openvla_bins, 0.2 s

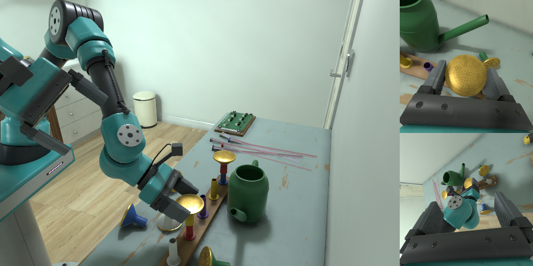R -196 -18 452, 75 57 35, -40 80 -44, 94. L -31 165 642, 81 58 8, -23 44 -87, 68. Camera 554, 0 -90 -44

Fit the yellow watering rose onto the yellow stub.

128 128 128 128 128 128 255 128 120 125 128 128 128 159
